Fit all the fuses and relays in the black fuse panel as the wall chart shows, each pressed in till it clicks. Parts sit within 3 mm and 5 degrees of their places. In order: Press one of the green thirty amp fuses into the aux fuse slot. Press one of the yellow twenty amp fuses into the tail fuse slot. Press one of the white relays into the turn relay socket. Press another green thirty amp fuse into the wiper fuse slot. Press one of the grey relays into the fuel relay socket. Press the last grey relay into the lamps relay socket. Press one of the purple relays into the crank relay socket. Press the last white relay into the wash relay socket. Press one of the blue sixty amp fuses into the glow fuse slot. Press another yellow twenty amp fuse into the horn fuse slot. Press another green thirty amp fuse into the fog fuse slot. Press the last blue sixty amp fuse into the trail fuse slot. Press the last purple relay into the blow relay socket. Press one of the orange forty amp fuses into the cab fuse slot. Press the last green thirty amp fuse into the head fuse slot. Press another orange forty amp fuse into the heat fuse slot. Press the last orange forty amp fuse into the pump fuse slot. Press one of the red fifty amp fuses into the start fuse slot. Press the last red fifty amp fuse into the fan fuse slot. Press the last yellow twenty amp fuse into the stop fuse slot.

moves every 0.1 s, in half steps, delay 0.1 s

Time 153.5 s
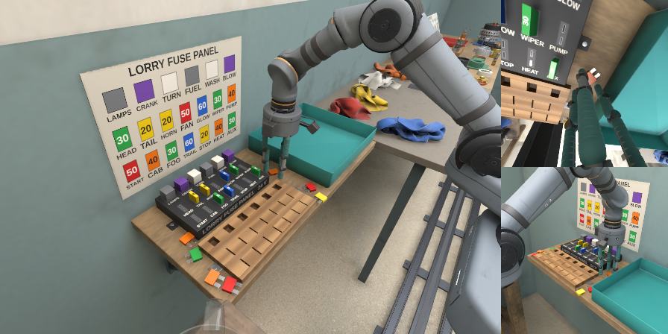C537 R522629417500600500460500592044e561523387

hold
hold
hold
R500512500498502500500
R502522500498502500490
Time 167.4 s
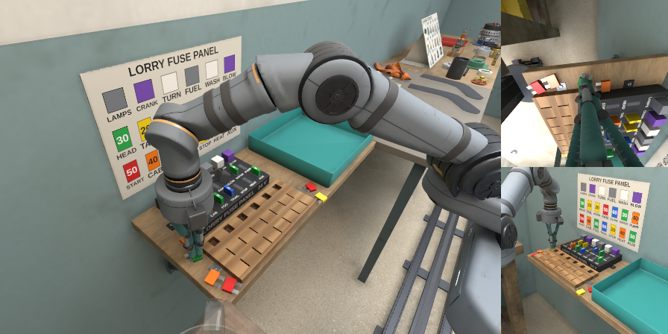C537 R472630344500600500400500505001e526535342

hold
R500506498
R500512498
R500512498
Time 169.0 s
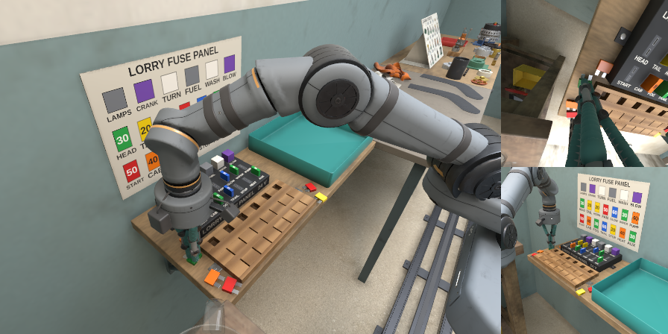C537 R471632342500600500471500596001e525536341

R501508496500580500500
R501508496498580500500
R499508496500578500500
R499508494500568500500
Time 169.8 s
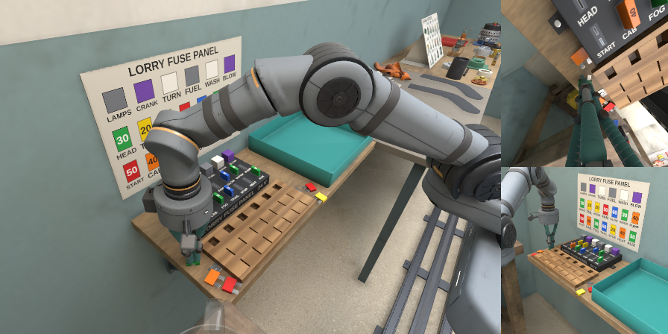C537 R471632341499600500557500582001e525535340

R500494498
R500482498500496498538
R499474496500486498500
R501478494500474500500
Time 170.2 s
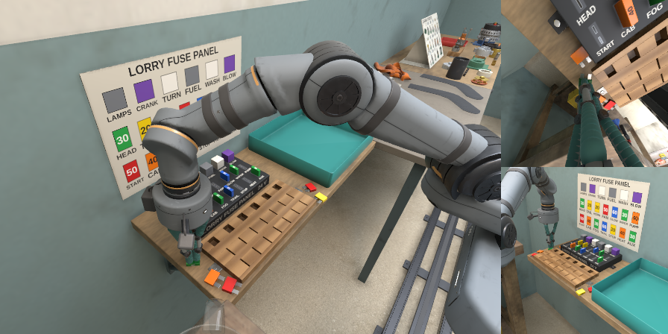C537 R471629340500600500556500583005e526533340

R501488490500458500500
R501496490500448500500
R498500488498448500500
R499500490498454500500
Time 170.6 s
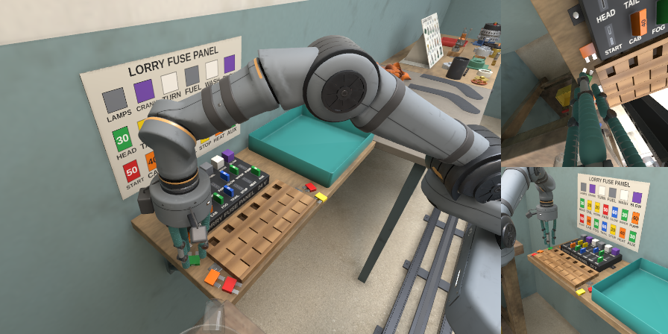C537 R471627339500600500531500595034e526532339

R499502492500468500500
R499506496500482500500
R500510498500492500500
R500512500
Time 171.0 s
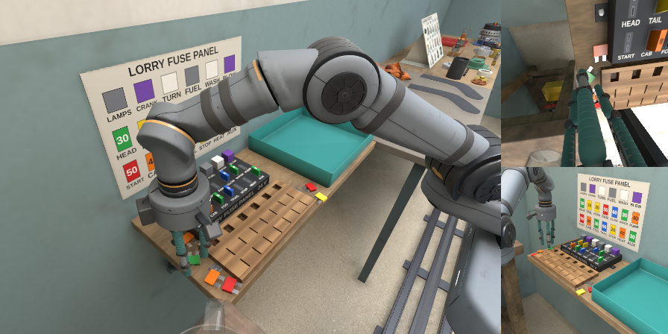C537 R471627337500600499506501600044e526532338

R500510500
Re501510504
hold
hold
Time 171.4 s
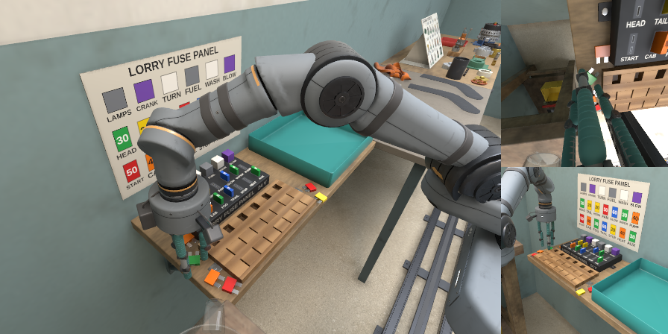C537 R470629337500600499505501600044e526534338

R500500500
hold
R500500500500498500500
R502502500500490500500
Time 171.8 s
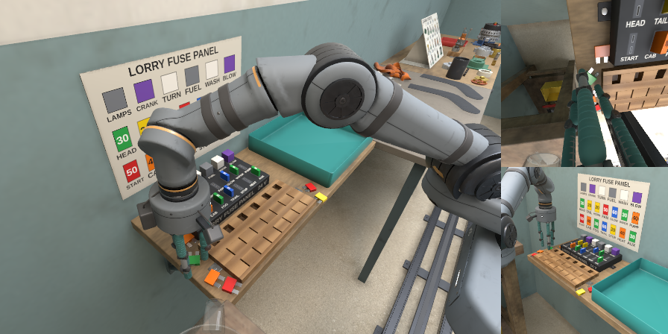C537 R471629337500600499505501600044e526534339

R502504498500482500500
R502504498500478500500
R504506497500478500500
R502512500500486500500
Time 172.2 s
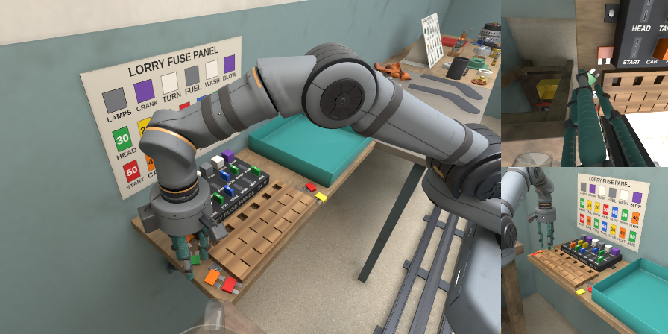C537 R471630337500600499492501600044e526534338

R502516500500494498490
R500514500
R500508500
hold
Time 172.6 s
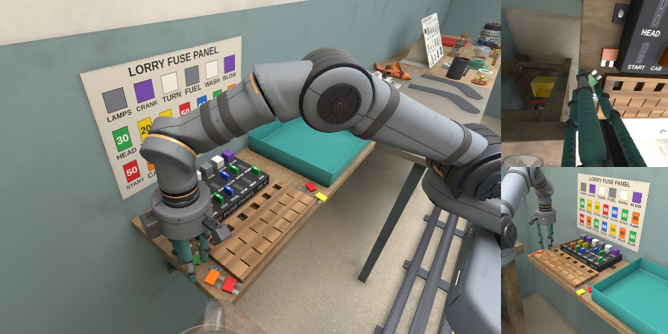C537 R471633336501600499487501599039e525536338

R500500500
hold
hold
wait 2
R500482500
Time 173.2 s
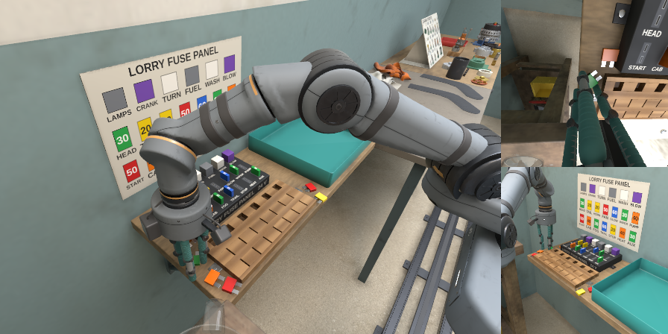C537 R471633336501600499487501599035e525536338

R498462500500502502500
R495438509497508505500
R488428518491516507500
R476446534479528511500
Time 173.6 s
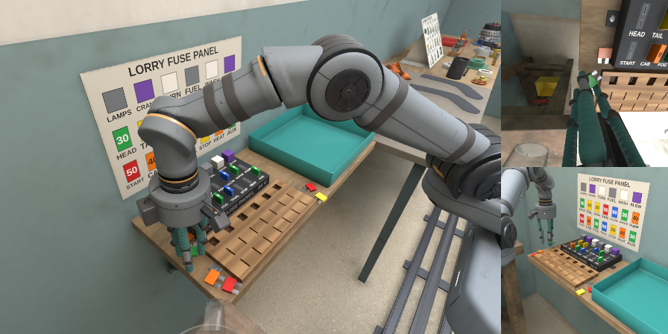C537 R470621338497600497493503600035e528530341

R468472543470538516500
R463492550464546517500
R463498550462548516500
R462502548458546514500
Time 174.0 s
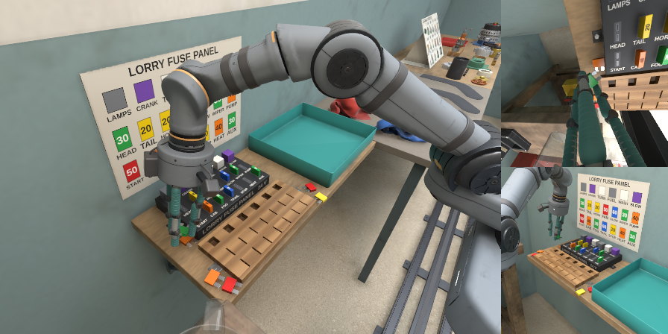C537 R464617347483596479519524595035e532529351

R460502548455544512500
R461502550457542510500
R462502546459538508500
R471508534468528504500
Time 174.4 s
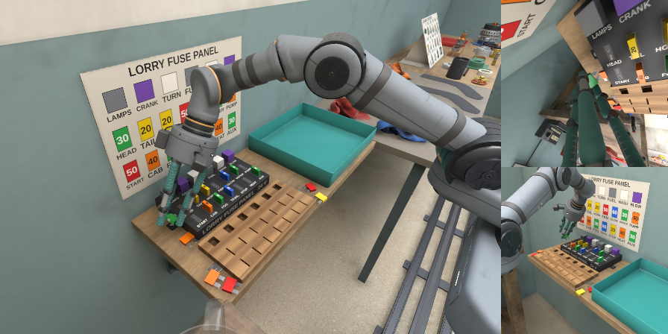C537 R455618358464583457545556570035e534539370

R481512523478518503500
R489516510
R497518505496504503500
R500514500
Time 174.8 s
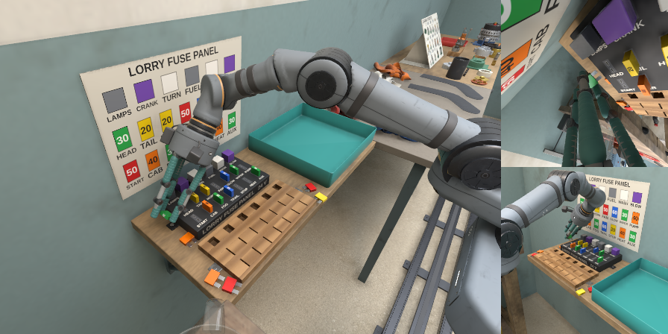C537 R453620361459578452549563560035e534544374

R500506500500500500500
hold
hold
hold
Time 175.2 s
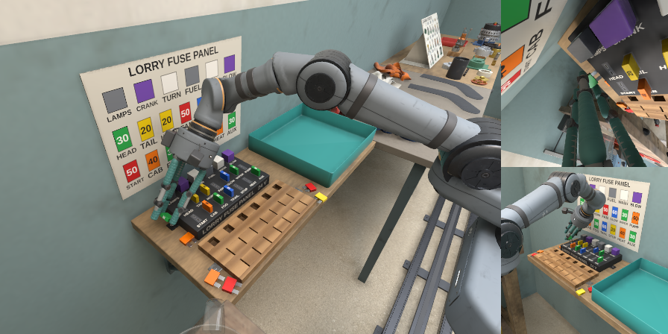C537 R452621361459577452549563559035e534545374

R505498505
R507494509
R510492511
R512492512
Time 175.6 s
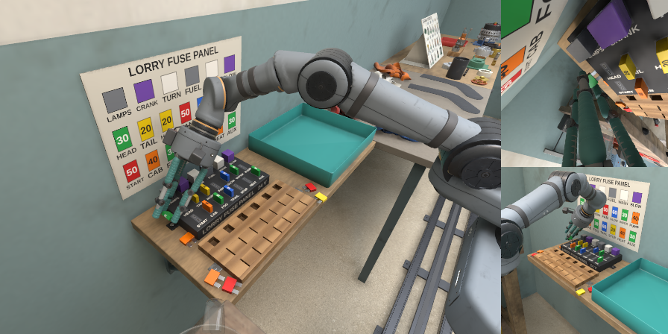C537 R454620362459577451549564560035e535544375

R512492514
R512496516
R510498513
R507498509502500500490
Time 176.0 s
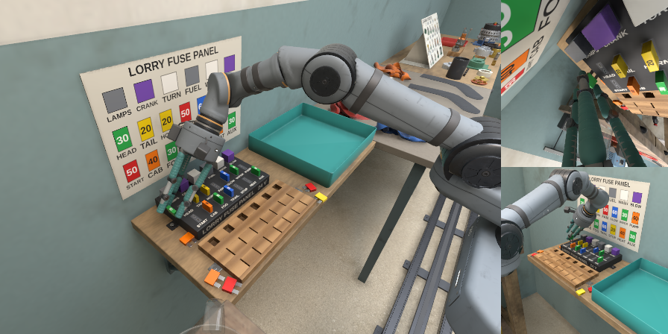C537 R456619365459577451549564559035e536543377

hold
hold
R500500502
hold
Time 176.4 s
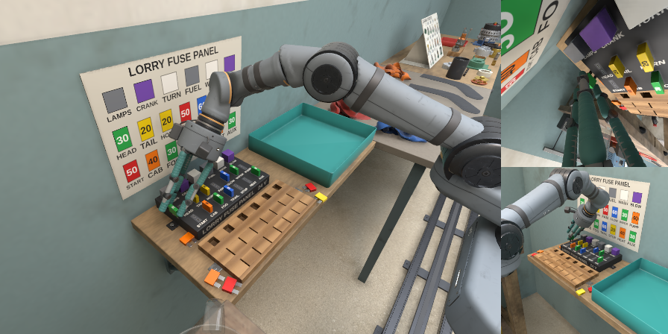C537 R456619365459577452549563560034e537542377

hold
hold
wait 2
R500488500
R503476504
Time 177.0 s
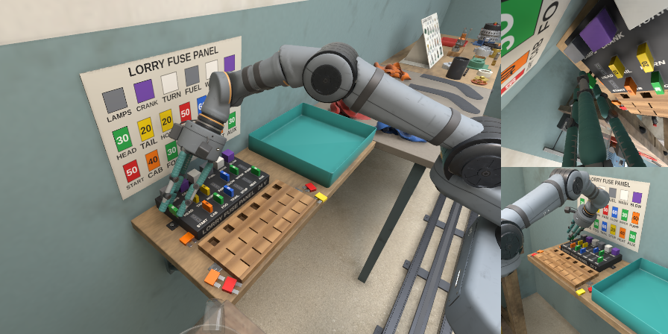C537 R456619365459577452549563560034e537543377

R508478513496500503500
R514490524493500505500
R514496530491500505500
R514500526493500505500
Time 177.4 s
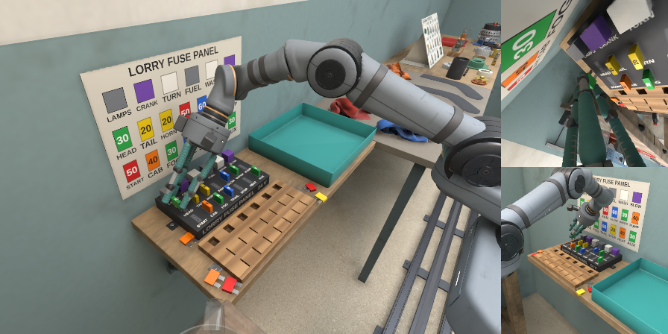C537 R458615369457575450548566558034e539541379

R508504515
R503508504498500500500
hold
R498504498
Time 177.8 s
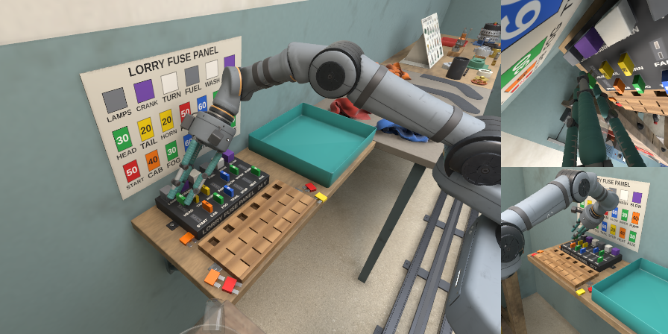C537 R460616372456573448547569556034e541543383

hold
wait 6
R502502502
R502506502
R500508500
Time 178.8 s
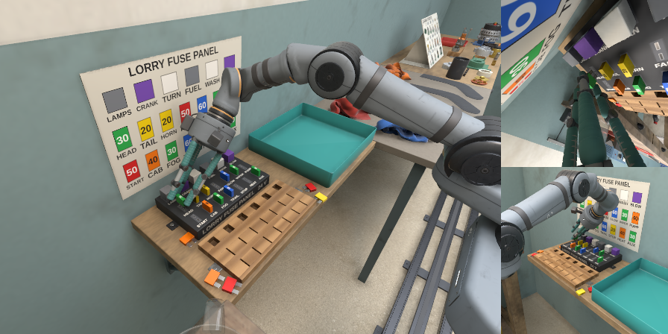C537 R460617372456573448547568556034e541544383

R500510500
R500514500
R500516500
R500512500
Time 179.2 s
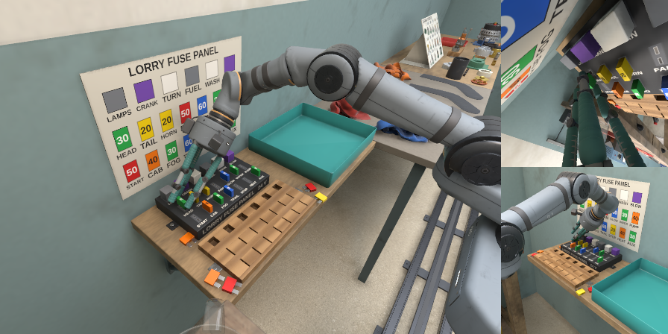C537 R460619372456573448547569556034e540545383

hold
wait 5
R498512498
R497520496
R495526497
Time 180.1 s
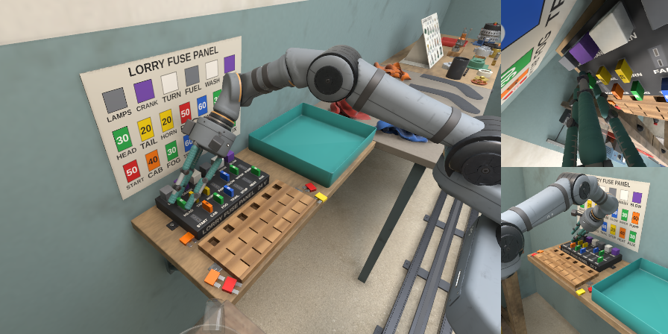C537 R460620372455573448547569556034e540546383

R495530495
R495528495
R495526493
R495520495
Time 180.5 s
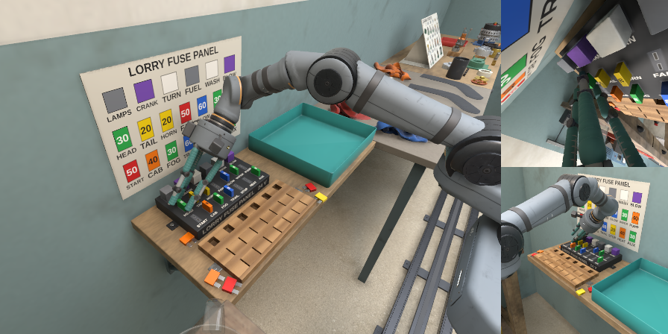C537 R460621372455572447546569555034e540547383

R497512496
R500504498
R500498500
R500496500
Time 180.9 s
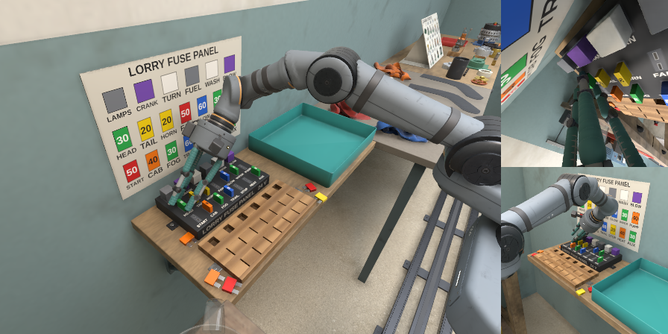C537 R460621372456573448547569556034e540546383

hold
hold
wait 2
R502498502500500500510
R502500502500500500508
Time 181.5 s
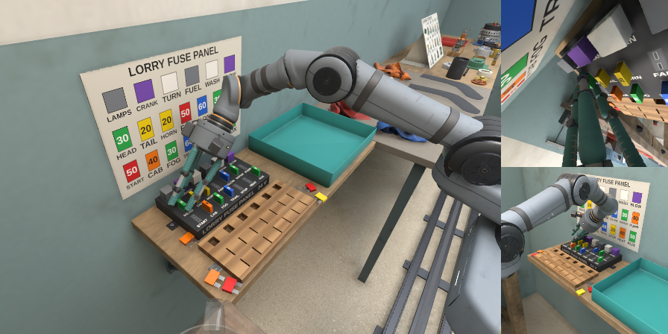C537 R460621372456573448547568556034e540546383

hold
R500504500
hold
hold
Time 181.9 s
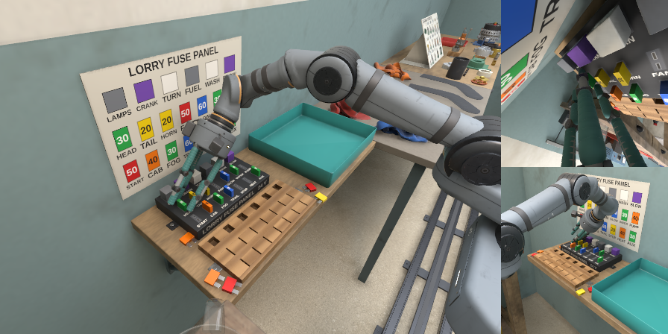C537 R460621372456573448547568556042e540546383

hold
hold
R500484500
R500468498500500500460
R501462494504500497460
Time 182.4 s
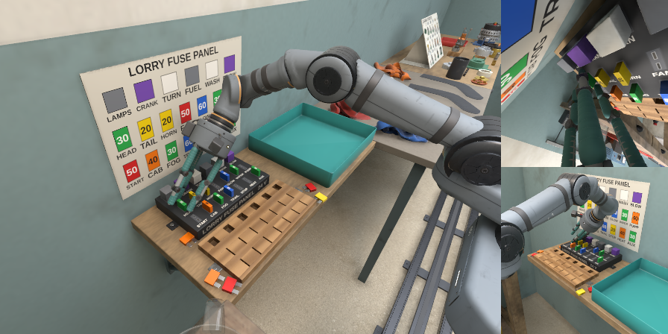C537 R460620372456573448547568556042e540545383

R504470485509500493460
R507490465523500481500
R513512446538500468500e472458419
R514534429549498459500e454472391
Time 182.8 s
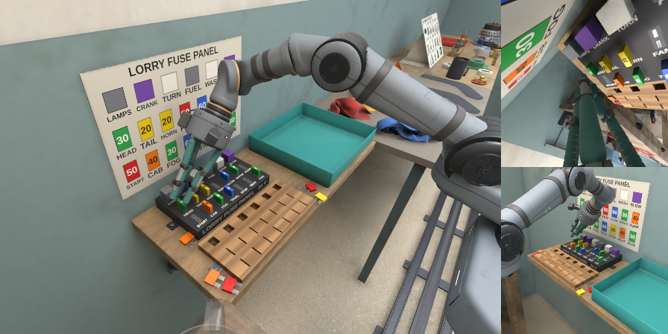C537 R461614369461580454551560561018e540537377

R515552431553500458500
R509558448542500468500
R508556469527500478500
R507540491
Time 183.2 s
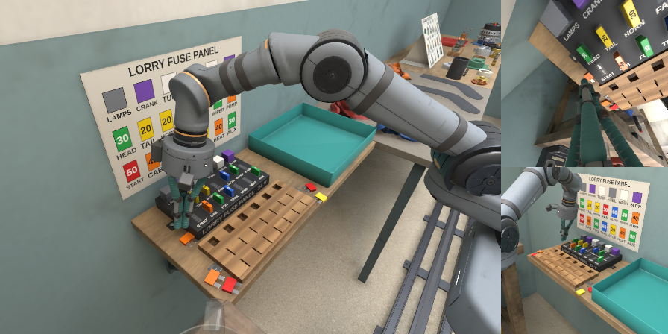C537 R463625354488598486563519575002e527536353

R503526495504500497500
R500512500
R500506498
hold
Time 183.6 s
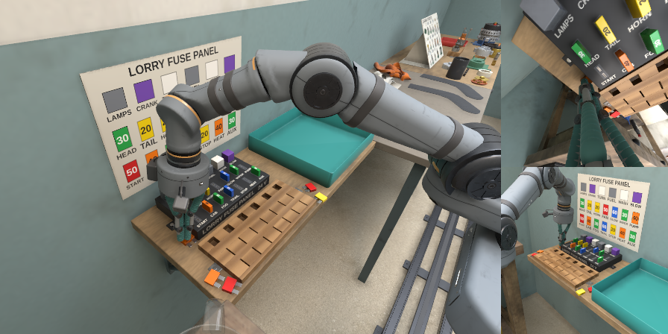C537 R464630354490599489563514576001e526538352

R500500500
hold
hold
R498504498
R498506498
